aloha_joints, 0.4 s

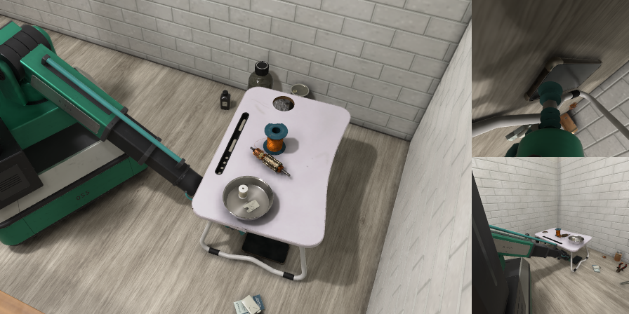R joints 65 60 114 96 1 -17 39, 353 -659 30, 28 -61 -74, 90 -11 43, 40. Torso joints 22. Camera -116 -1179 1311, 40 48 -78, 77 -64 0
[1.140, 1.039, 0.114, 0.096, 0.010, -0.297, 0.683, 1.00, 0.022]

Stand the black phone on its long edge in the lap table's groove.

[1.118, 1.042, 0.130, 0.113, -0.658, -0.244, 1.291, 1.00, 0.022]
